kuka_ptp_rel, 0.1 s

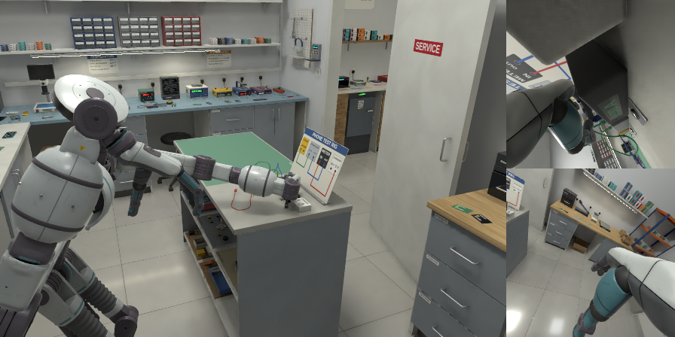R joints 7 82 76 117 97 -112 21, 385 -558 1402, 0 0 -100, 100 0 0, 119, tips 21 -14 152, 30 130 154, 6 130 155. L joints 89 29 -73 50 -14 -99 13, 883 545 977, -45 89 -9, -89 -45 1, 0, tips 23 -48 134, 30 -66 137, 9 -54 86. Torso joints 475. Base. Camera 488 -1377 1825, 11 92 -38, 99 -12 0

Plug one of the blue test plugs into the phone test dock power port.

L: GRIP(0.2)
L: SET_thumb({thumb_x 0.6, thumb_y -1.0, thumb_z 0.1})
L: SET_index({index_x 0.3, index_y 1.0, index_z 0.0})
L: SET_middle({middle_x 0.0, middle_y 0.0, middle_z -1.3})
